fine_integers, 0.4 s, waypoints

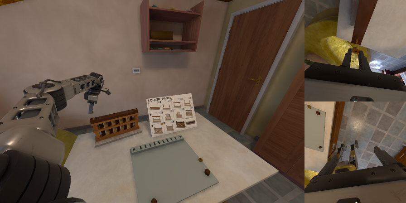R 320 -220 411, 0 0 -100, 0 -100 0, 110. L 299 712 261, -31 15 -94, -42 -91 0, 21. Base. Head 39 25. Camera 112 58 584, 70 57 -42, 63 -78 0
32006,-22004,41127,-31399,-1,-3,11000,29925,71174,26053,-29472,6491,5258,2126,0,0,0,6807,4348

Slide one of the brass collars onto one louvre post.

32013,-21989,41127,-31400,-2,-2,11000,29852,71128,23429,-29508,6392,5246,1542,0,0,-2,6805,4350
